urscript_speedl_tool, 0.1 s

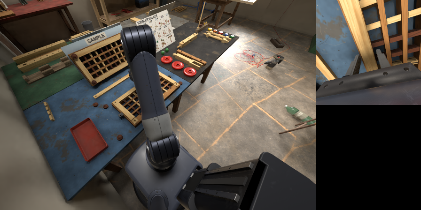R -145 618 599, 0 100 0, 74 0 -67, 46. Base. Head -46 56. Camera 664, 0 83 56, 100 0 0

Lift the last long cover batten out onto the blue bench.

speedl(in_tool([0.000, 0.000, 0.000, 0.00, 0.00, 0.00]), a=5)
rq_move(210)
set_base([0.000, 0.000, 0.00])
set_head([0.00, 0.00])
